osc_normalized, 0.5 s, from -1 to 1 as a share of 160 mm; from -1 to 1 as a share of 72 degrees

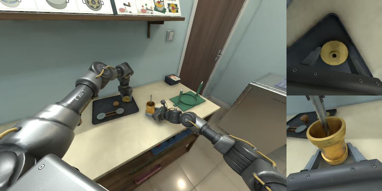R 616 179 17, 33 83 -45, 93 -37 0, 73. L 672 424 24, 0 0 -100, -6 -100 0, 77. Base. Camera 130 34 553, 73 31 -61, 39 -92 0

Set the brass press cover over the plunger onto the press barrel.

[0.000, 0.000, 0.000, 0.000, 0.000, 0.000, -0.13, -0.014, -0.198, 0.422, -0.009, 0.005, 0.079, -0.21, 0.000, 0.000, 0.000]
